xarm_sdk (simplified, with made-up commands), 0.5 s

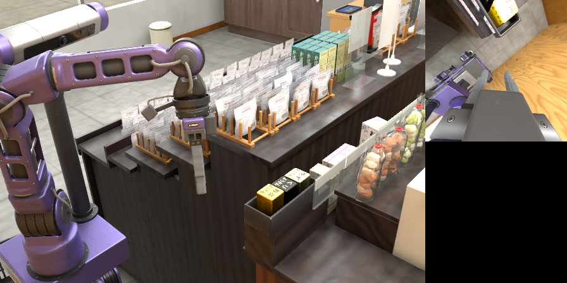R 400 182 197, 21 -14 -97, 72 -65 25, 38. Camera 933 -284 712, -62 59 -51, 71 70 -5
arm.set_servo_cartesian([399.9, 181.8, 197.2, 165.5, -2.2, 48.3])
arm.set_gripper_position(401)

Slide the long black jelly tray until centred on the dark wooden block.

arm.set_servo_cartesian([496.2, 189.9, 146.3, 155.3, 4.1, 87.3])
